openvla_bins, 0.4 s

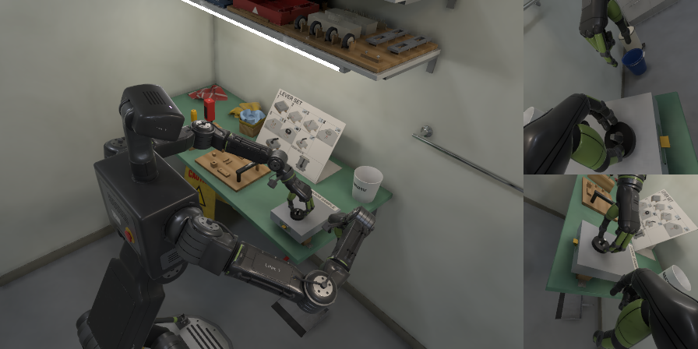R 252 222 1374, -3 77 64, -25 -62 74, 40, tips 15 9 125, 15 85 125, 6 44 74, -10 40 66, -21 39 59. L 141 138 1504, -4 78 62, -93 -26 27, 32, tips 16 -24 124, 24 -72 126, 7 -69 125, -10 -40 66, -22 -39 60. Base. Camera 1147, 4 -78 -63

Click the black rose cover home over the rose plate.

128 128 128 128 128 128 108 128 128 128 128 128 128 128 128 128 128 128 128 128 128 128 128 123 124 128 128 128 128 128 133 129 128 124 127 127 122 128 128 128 128 128 128 128 128 128 128
